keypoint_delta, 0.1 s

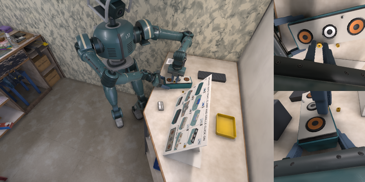R 187 813 800, 88 48 -1, -1 0 -100, 80. L 230 755 773, -1 100 0, 90 1 -43, 19. Base. Camera 830, -4 74 67, 100 6 0

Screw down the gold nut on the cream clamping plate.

R499501500502498490502498510 L499500500505500520498500480 B500500500
